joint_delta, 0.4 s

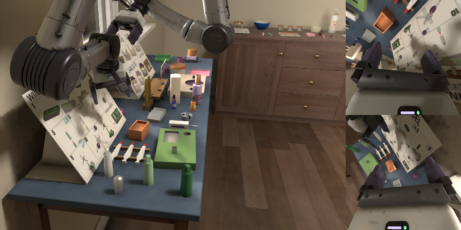R joints -19 2 4 132 53 -99 113, 281 -133 333, 13 75 -65, 99 -17 0, 94. L joints 9 37 -75 123 16 -73 31, 200 73 197, 10 -27 -96, 73 68 -11, 94. Torso joints 733. Base. Camera -332 881 581, 33 -84 -43, -92 -38 3

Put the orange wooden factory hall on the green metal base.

R500500500501500499501500 L543472420476443482398500 B500500500
